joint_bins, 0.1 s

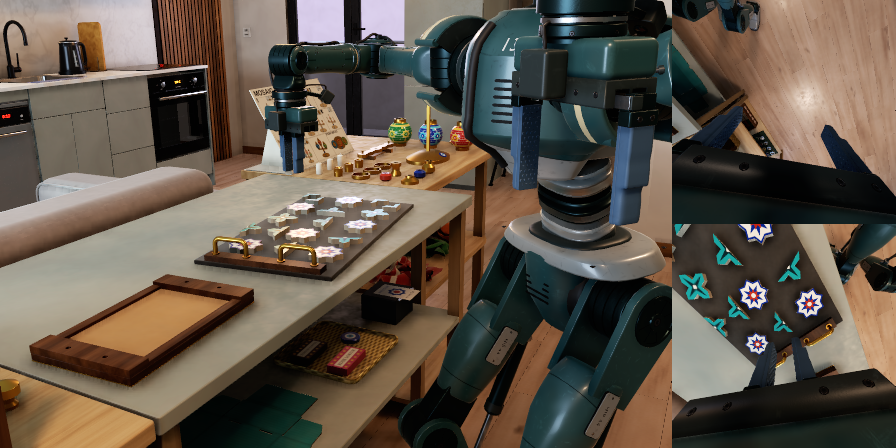R joints 87 91 -84 124 92 -92 11, 327 -387 194, 0 1 -100, -39 92 0, 23. L joints 2 109 12 100 111 -99 13, 357 472 339, 0 0 -100, 0 100 0, 110. Torso joints 391. Base. Camera 727 906 479, -34 -89 -29, -93 36 -3

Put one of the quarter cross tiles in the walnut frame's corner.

130 142 120 122 126 133 103 52 128 129 129 127 129 127 128 255 126 128 128 128
